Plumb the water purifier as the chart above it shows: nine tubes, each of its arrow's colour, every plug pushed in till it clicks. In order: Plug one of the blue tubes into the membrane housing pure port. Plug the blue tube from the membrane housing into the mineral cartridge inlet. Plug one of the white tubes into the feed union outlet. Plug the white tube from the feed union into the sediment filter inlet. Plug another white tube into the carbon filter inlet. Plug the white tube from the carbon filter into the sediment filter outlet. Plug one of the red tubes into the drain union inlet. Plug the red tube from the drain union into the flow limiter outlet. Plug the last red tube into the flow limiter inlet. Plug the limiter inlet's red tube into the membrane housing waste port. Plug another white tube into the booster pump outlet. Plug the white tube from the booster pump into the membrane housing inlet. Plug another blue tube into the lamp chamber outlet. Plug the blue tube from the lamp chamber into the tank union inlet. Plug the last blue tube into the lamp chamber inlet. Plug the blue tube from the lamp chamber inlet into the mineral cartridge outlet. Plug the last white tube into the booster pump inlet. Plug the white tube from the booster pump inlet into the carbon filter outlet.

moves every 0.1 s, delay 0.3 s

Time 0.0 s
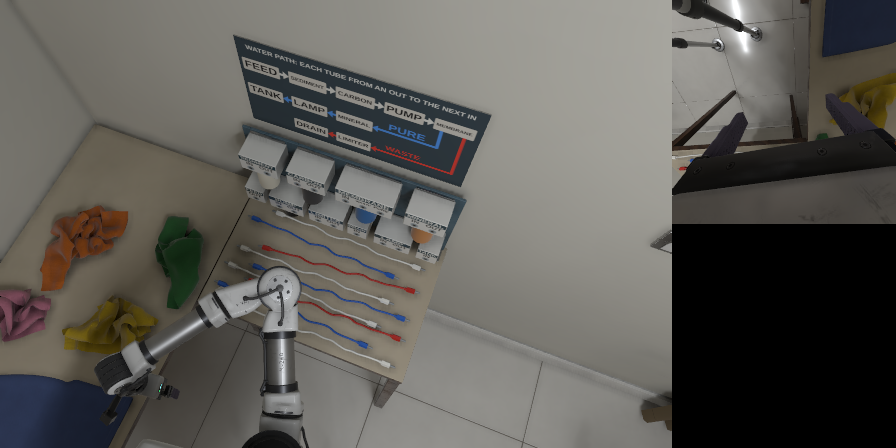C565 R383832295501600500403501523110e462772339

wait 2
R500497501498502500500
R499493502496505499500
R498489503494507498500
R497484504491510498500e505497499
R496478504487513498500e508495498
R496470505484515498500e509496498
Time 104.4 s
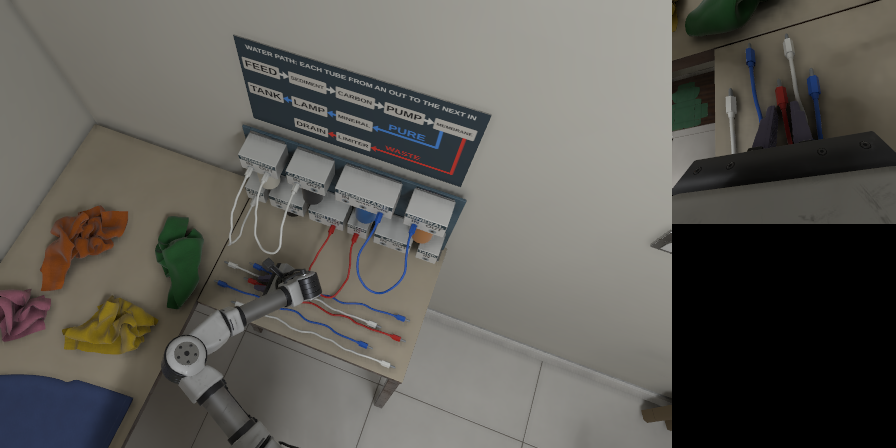C565 R435877375435572525537501593019e408802307

hold
hold
hold
hold
hold
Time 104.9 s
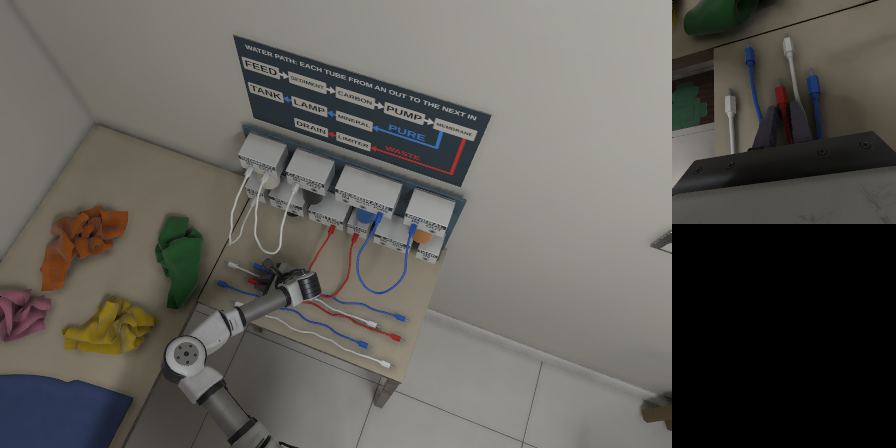C565 R435877375436572526537500593014e407802307

hold
R500495498500501501500
R501489495500503501500
R504482492501508501500
R507479489501512501500
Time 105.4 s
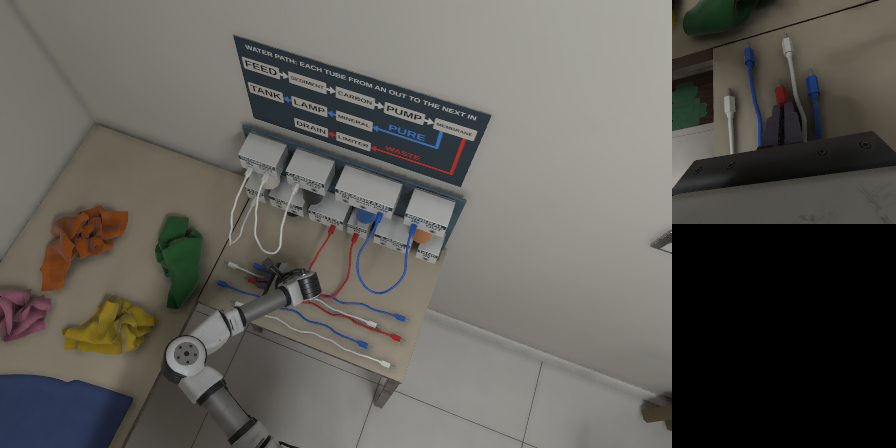C565 R435877375435572526538500593004e407802307

R509480489501516502500
R511483491501518502500
R511488495501519502500
R512490499501520502500
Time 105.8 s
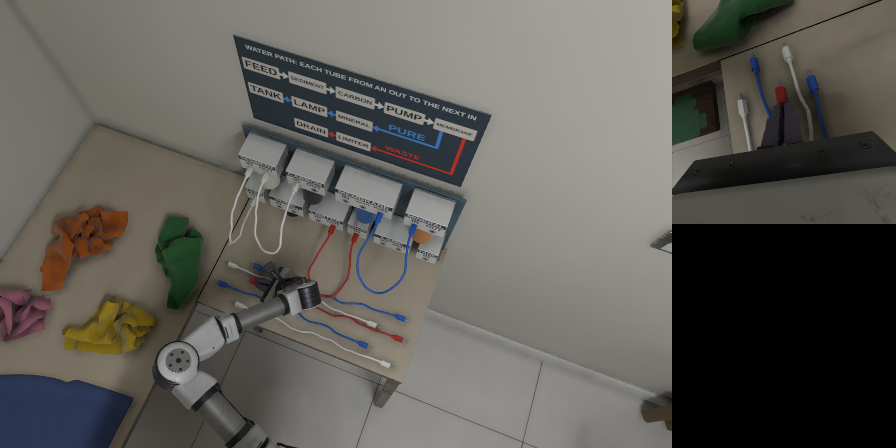C565 R438869371439570538553500585004e404795301

R512493503501520501500e490496485
R513495505501519500500e484510484
R513496508501519500500e485512485
R513496510501520500500e491502486
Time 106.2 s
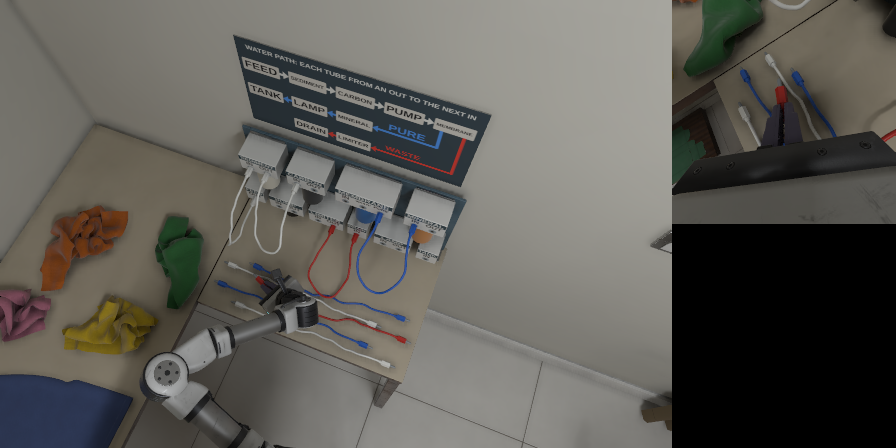C565 R442864369449568553572501569004e401790296

R514496512501520500500e494497488
R515497513500520500500
R515498515500520500500
R516498516500520500500
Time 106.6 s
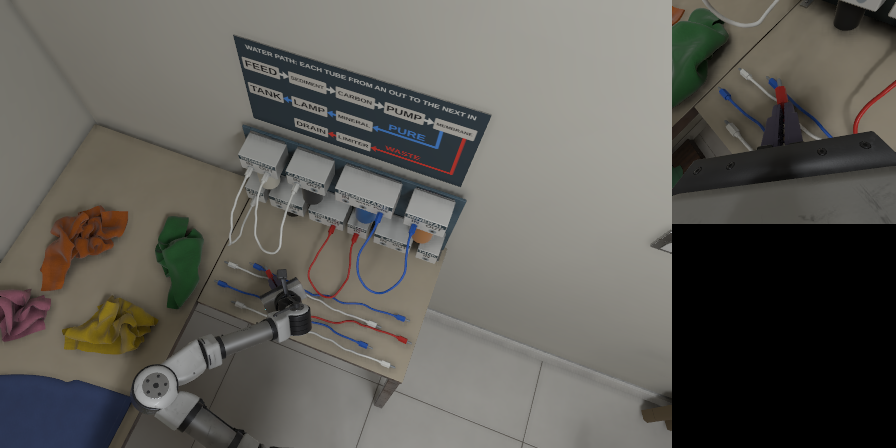C565 R449862374468567567590500543004e396792288

R517498517500519499500
R517498519499519499500
R518498521499520500500e504494503
R520498523499520500500e505495506
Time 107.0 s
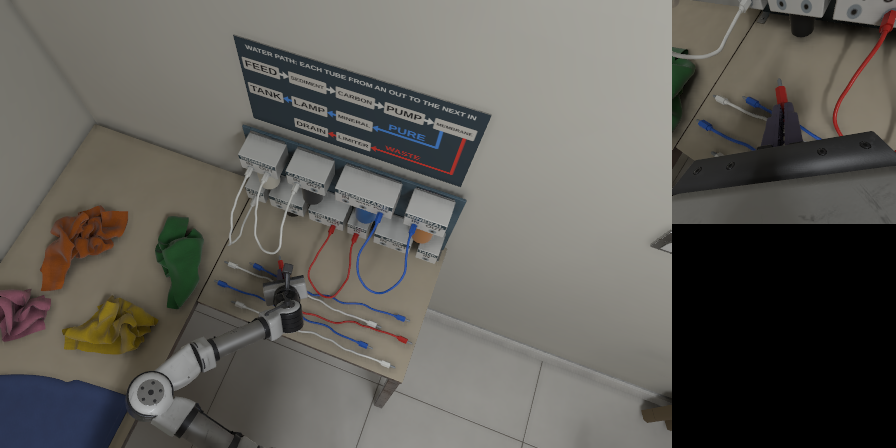C565 R455862380486567573598501518004e394792286

R521498525499520500500e504506510
R521498526499519500500e505509513
R521498527499517500500e511501517
R520498527499515500500e515495519
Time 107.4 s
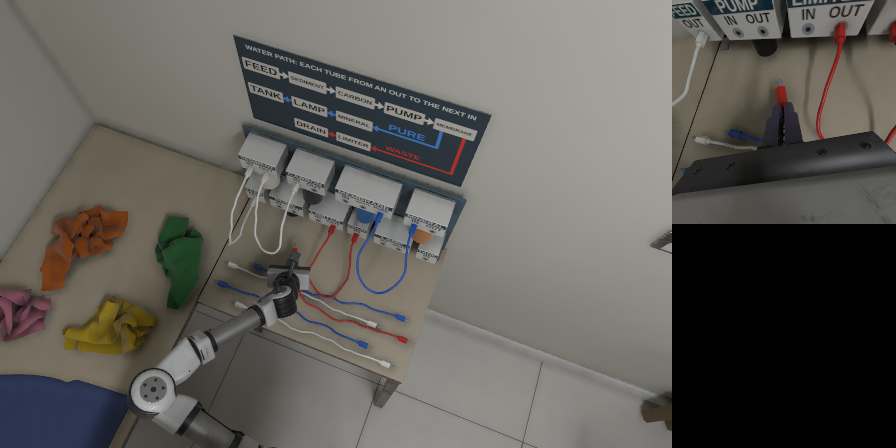C565 R464861390510569572599501486004e396792289

R515498522500510500500e513496516
R509498514501505500500e508499510
R503499507500502500500
R501500502
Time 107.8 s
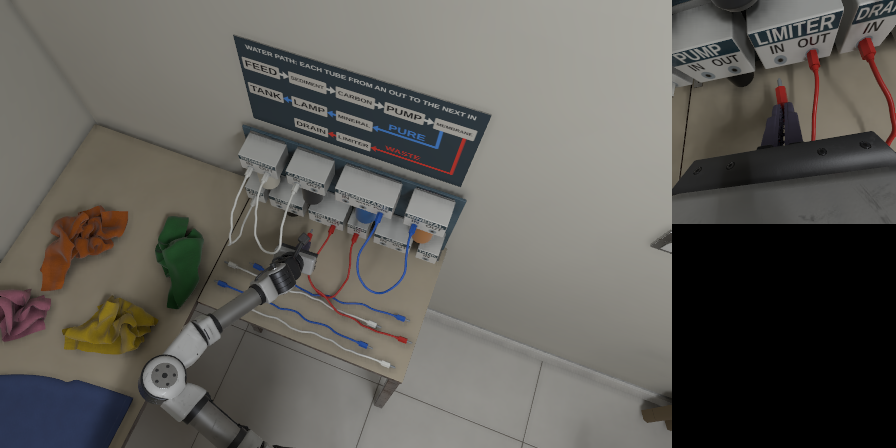C565 R472860401525570567594500465004e401792296

hold
hold
hold
hold
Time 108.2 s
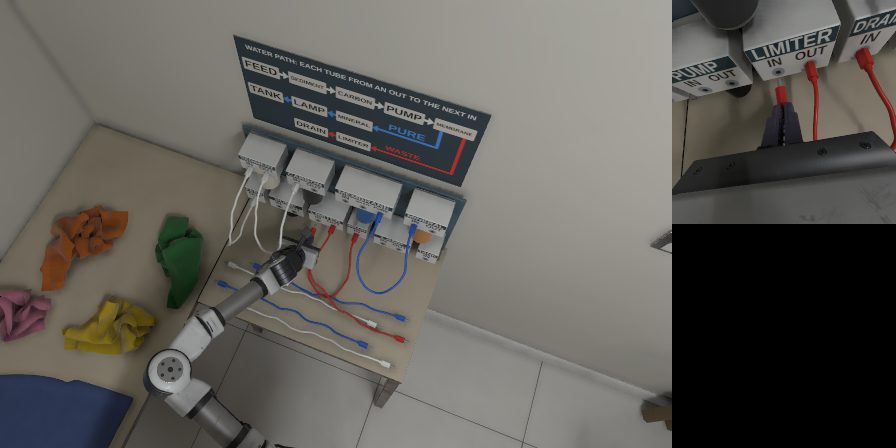C565 R473860403526570567593500463004e403791298

R501501502
R502501505498499500500
R503501507
R503501508
R504501509
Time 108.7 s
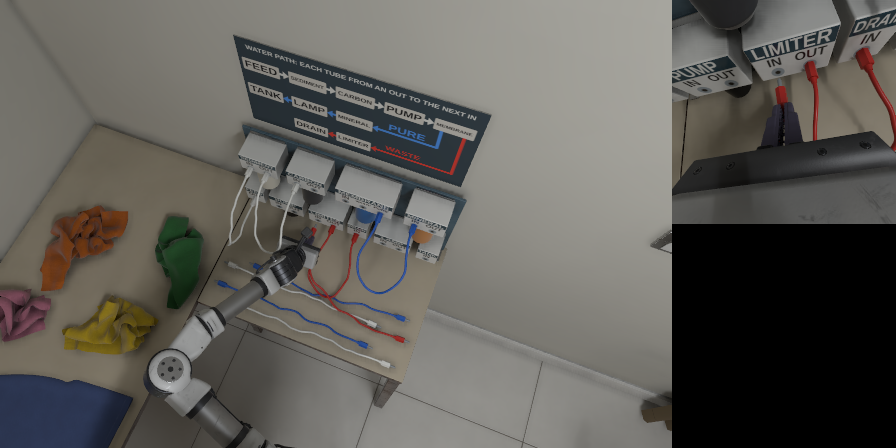C565 R473860404526570566593500464004e403792299

R504500510
R505499510
R506499512
R506500514
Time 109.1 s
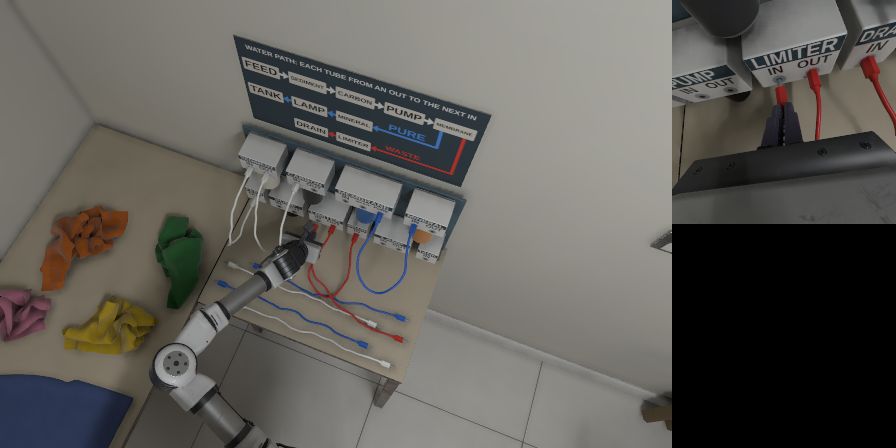C565 R475861407526571566593499464004e405792301

R507500515501500500500
R506501513
R506500513
hold
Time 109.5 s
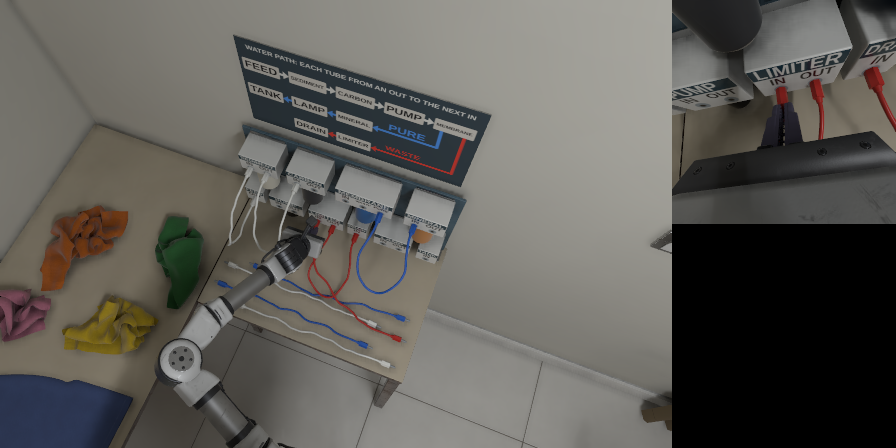C565 R476860410525572565594500465004e408793304

hold
R502502505
R500502499503501499515
R500502497
hold
